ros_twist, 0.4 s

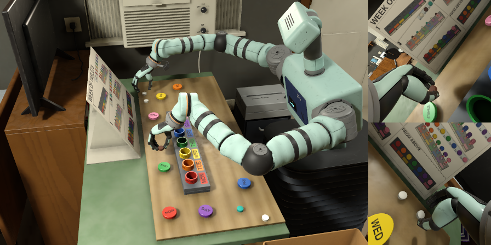R 679 -392 40, -2 0 -100, 100 9 -2, 37, tips 13 15 104, 18 64 105, 4 64 105. L 652 61 64, -2 0 -100, -98 17 2, 14, tips 13 -27 104, 18 -53 105, 3 -54 105. Base. Camera 734 1068 871, -13 -81 -57, -99 17 -1

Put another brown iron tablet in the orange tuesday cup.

right_twist: {linear: {x: -0.001, y: 0.000, z: 0.001}, angular: {x: 0.00, y: 0.00, z: 0.00}}
right_gripper: {position: 0.037}
right_thumb: {thumb_x: 0.000, thumb_y: 0.000, thumb_z: 0.000}
right_index: {index_x: 0.000, index_y: 0.000, index_z: 0.000}
right_middle: {middle_x: 0.000, middle_y: 0.000, middle_z: 0.000}
left_twist: {linear: {x: -0.134, y: 0.149, z: 0.041}, angular: {x: 0.00, y: 0.00, z: 0.00}}
left_gripper: {position: 0.000}
left_thumb: {thumb_x: -0.001, thumb_y: -0.006, thumb_z: -0.001}
left_index: {index_x: 0.000, index_y: 0.003, index_z: -0.001}
left_middle: {middle_x: 0.000, middle_y: 0.000, middle_z: 0.000}
cmd_vel: {linear: {x: 0.000, y: 0.000}, angular: {z: 0.000}}
